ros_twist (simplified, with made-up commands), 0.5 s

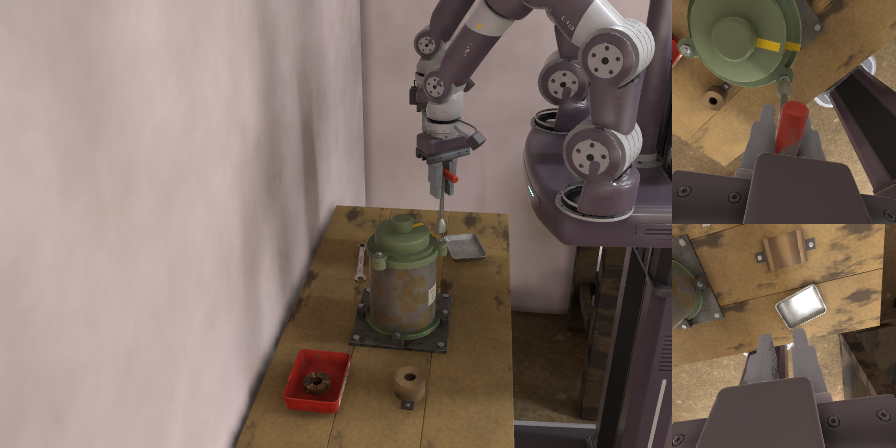R 347 -263 1073, 0 0 -100, -13 -99 0, 18. L 321 33 1075, 0 0 -100, -84 -54 0, 19. Base. Camera 355 1351 1728, 12 -87 -48, -99 -11 -5

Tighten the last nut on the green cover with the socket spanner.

right_twist: {linear: {x: -0.001, y: 0.000, z: 0.000}, angular: {x: 0.00, y: 0.00, z: 0.00}}
right_gripper: {position: 0.018}
left_twist: {linear: {x: 0.000, y: 0.000, z: 0.009}, angular: {x: 0.00, y: 0.00, z: 0.02}}
left_gripper: {position: 0.000}
cmd_vel: {linear: {x: 0.000, y: 0.000}, angular: {z: 0.000}}
